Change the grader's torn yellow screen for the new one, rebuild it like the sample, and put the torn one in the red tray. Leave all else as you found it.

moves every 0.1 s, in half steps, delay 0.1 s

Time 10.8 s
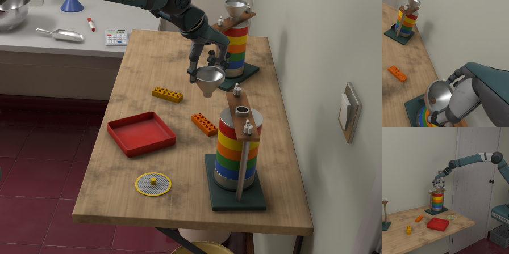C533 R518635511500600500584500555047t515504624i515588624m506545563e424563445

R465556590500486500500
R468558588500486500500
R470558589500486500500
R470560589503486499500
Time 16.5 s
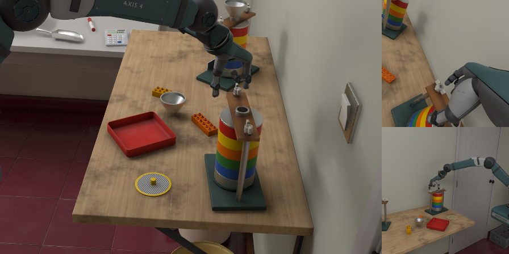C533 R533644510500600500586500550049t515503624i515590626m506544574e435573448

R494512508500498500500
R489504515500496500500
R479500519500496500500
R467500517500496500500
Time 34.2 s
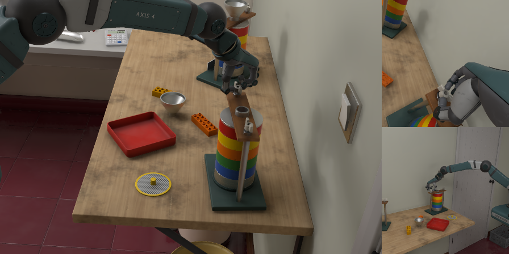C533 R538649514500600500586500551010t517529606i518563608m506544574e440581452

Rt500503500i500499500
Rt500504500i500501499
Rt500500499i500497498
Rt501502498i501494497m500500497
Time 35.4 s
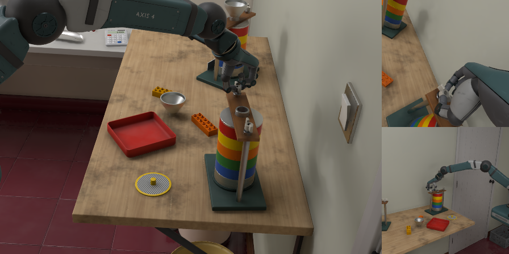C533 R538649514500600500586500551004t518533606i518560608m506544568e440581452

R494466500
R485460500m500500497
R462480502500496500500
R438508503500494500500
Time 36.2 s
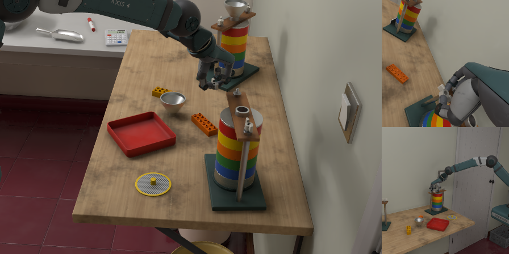C533 R522649515501600500583499555005t518533606i518560608m506544563e430569449

R449602498
R460606499499496502500
R466610499500496500500
R470610500500496500500
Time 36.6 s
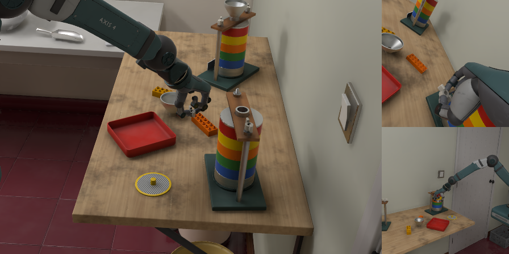C533 R510670514500600500581500558005t518533606i518560608m506545563e429569451

R471610501
R477606499500498500500
R486588498
R494568500
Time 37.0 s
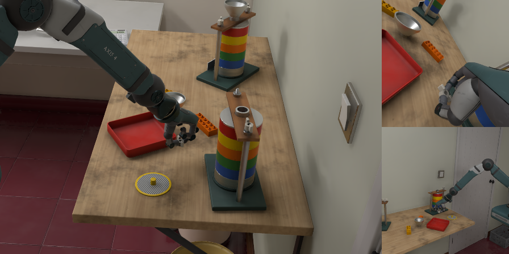C533 R505693514500600500580500560005t518533606i518560608m506545563e434578457

R497544501
R499526502
R500510500
hold
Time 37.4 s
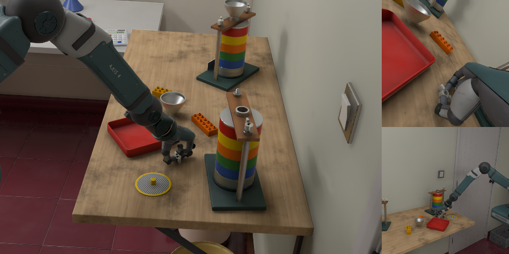C533 R504704514500600500580500560005t518533606i518560608m506545563e438584459

hold
R500502500
Rt499502499i501494497
Rt500501499i501498499
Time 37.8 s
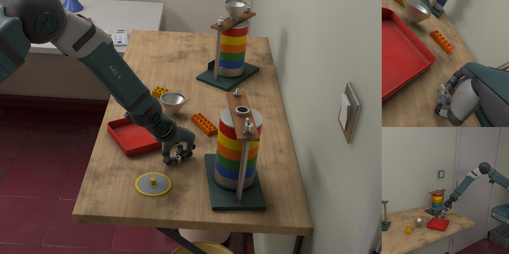C533 R504704514500600500580500560005t518533606i518560608m506545563e438584460

Rt500499500i500501500
Rt500496500i500503500
Rt500494500i499505500
Rt499492500i499510499m500499505
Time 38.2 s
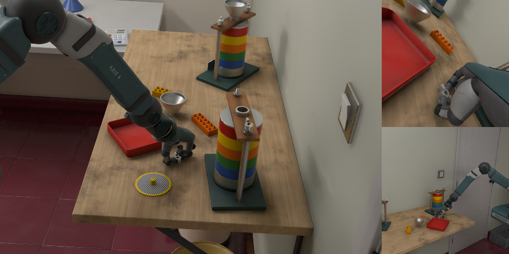C533 R504704514500600500580500560007t518531606i518561608m506545563e438584460

Rt499495500i499507499m500498507
Rm500499509
R500496500m500500506
R500480500m500501504
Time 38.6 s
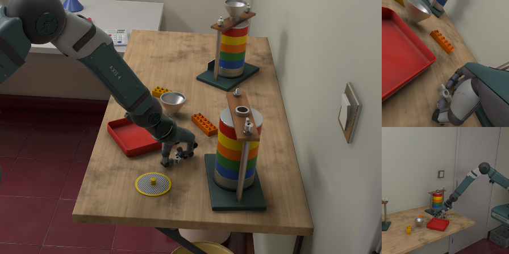C533 R504704514500600500580500560017t517524606i517570607m506543569e438584460

R502462501
R507436505m500500502
R513418510m500500501
R525404519
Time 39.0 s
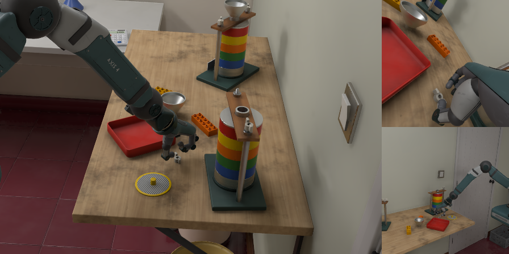C533 R504697514500600500580500560018t517524606i517570607m506544574e436580458

R533402524
R538404529
R540406529
R544406529
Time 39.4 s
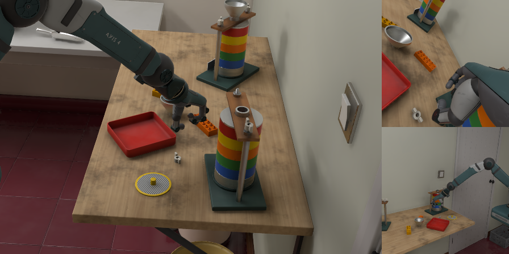C533 R511677519500600500580500560018t517524606i517570607m506544574e432574455

R548408524500502500500
R556414512500504500500
R564418496500506500500
R572428478500510500500
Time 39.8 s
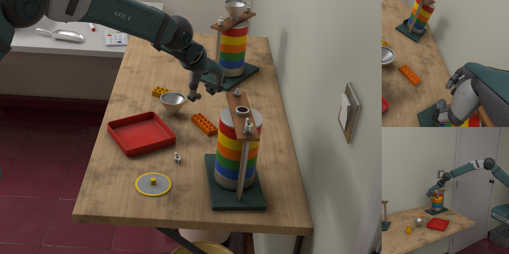C533 R521658524500600500581500559018t517524606i517570607m506544574e433575455

R573440465501512498500
R560460460501510498500
R542480461500508500500
R524512473500506500500
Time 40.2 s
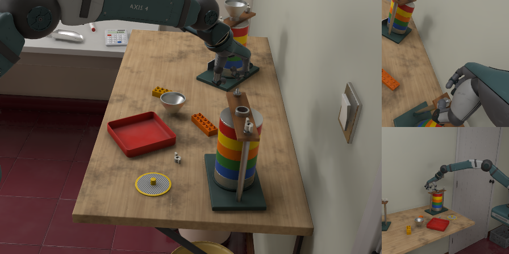C533 R535645518500600500585500553018t517524606i517570607m506544574e438579453

R512538487
R504544495
R501534498t501506500i501494500
R498520499t500508501i500495501
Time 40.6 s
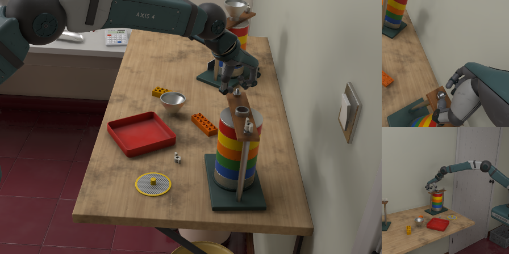C533 R538650514500600500586500551018t517524606i517570607m506544574e440581452

R500510500t500502499i500498499m500500499
R500504500t500501500i500496500m500500501
Rt500506500i500495500m500500501
Ri500496501
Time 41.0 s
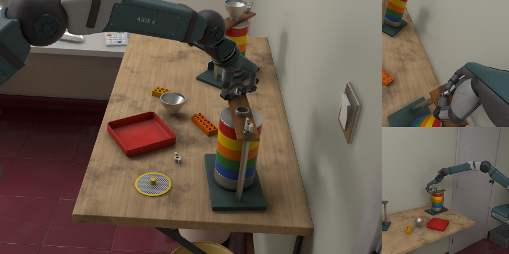C533 R538653514500600500586500551011t517529606i518565607m506544574e441582452

R498504499t500502500i500496500
Rt500498499i500499499m500500499
Rt501500498i501496498m500500497
hold
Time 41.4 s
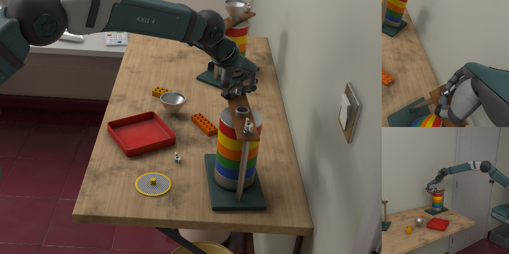C533 R538653514500600500586500551007t517531607i518562608m506543574e441581452

Rt501503499i501496499m500500497
Rt500503499m500500497
Rm500500497
Rt500503499i500496499m500500497
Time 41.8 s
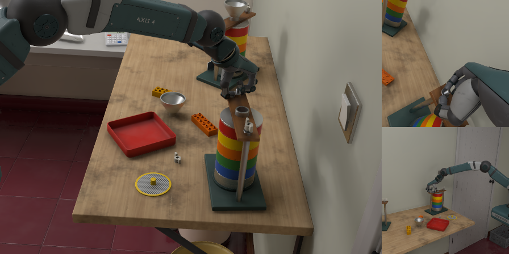C533 R538653514500600500586500551006t518532606i518561607m506544571e441581452

Rm500500497
R500502500
R501490498m500500497
R501476498
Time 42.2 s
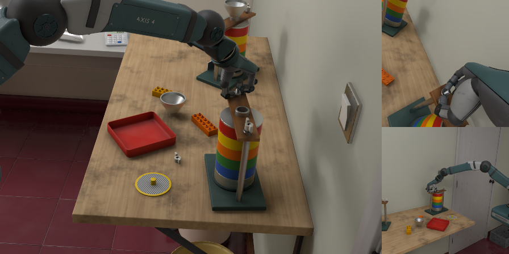C533 R538653514500600500586500551006t518532606i518561607m506544567e441581452

R500462500m500500497
R499456502
R493466512500498500500
R482484527500494500500m500501499
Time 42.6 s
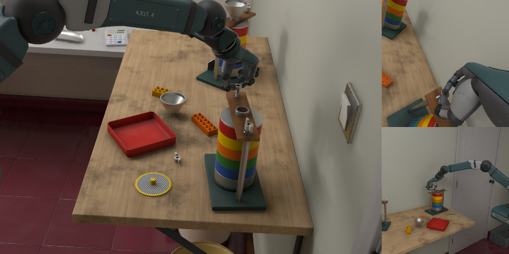C533 R538647514500600500586500551006t518532606i518561608m507544564e440580452

R468516545500490500500
R459546559500488500500
R455576553500490500500
R456594538500492500500
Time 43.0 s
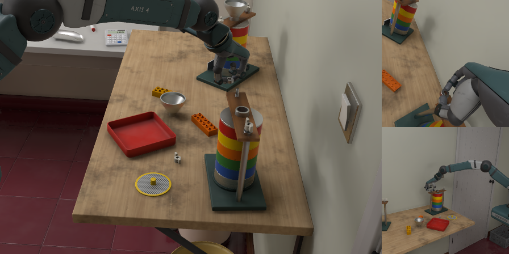C533 R532649523500600500583500556006t518532606i518561608m506545563e438581455

R462604525500494500500
R467608517500496500500
R479612509500498500500
R490614504
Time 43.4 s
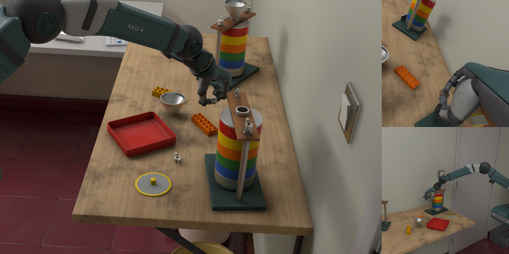C533 R524670529500600500580500560006t518532606i518561608m506545563e438584460

R503612499
R510608497
R508590497
R503570497
